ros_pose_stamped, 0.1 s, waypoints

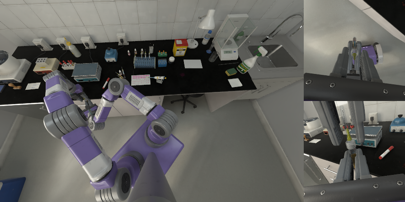R 569 40 207, 96 -24 -14, -25 -97 0, 11. L 569 40 260, 0 0 -100, -36 -93 0, 26. Camera 9 -45 900, 27 -31 -91, -75 -66 0
right_pose: {position: {x: 0.5695, y: 0.0398, z: 0.2074}, orientation: {x: 0.750, y: -0.093, z: 0.649, w: 0.082}}
right_gripper: {position: 0.0107}
left_pose: {position: {x: 0.5694, y: 0.0402, z: 0.2595}, orientation: {x: -0.983, y: 0.186, z: 0.000, w: 0.002}}
left_gripper: {position: 0.0264}

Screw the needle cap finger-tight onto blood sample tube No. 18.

right_pose: {position: {x: 0.5695, y: 0.0401, z: 0.2075}, orientation: {x: 0.751, y: -0.095, z: 0.649, w: 0.084}}
right_gripper: {position: 0.0000}
left_pose: {position: {x: 0.5694, y: 0.0403, z: 0.2475}, orientation: {x: -0.983, y: 0.185, z: -0.001, w: -0.003}}
